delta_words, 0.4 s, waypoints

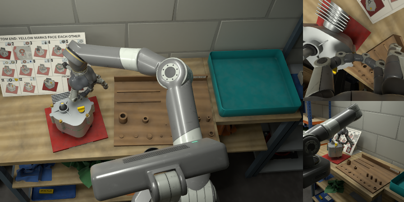R -235 1278 851, 0 100 1, 65 0 76, 0, tips 0 -9 153, 30 108 170, 0 6 157, -30 95 176. Base. Camera 1441, 4 84 54, 100 -4 0

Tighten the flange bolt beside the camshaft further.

R right 1 down 9 cw 14t500514493i500500500m500474482r500500500 B500500500
